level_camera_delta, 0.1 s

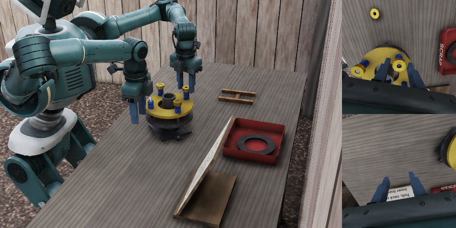R -115 686 1153, 0 100 0, 33 0 94, 46. L 34 740 1428, 0 100 0, 74 0 -67, 41. Base. Camera 898, -1 51 86, 100 3 0

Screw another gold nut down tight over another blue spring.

R500500500 L501500501500447500481
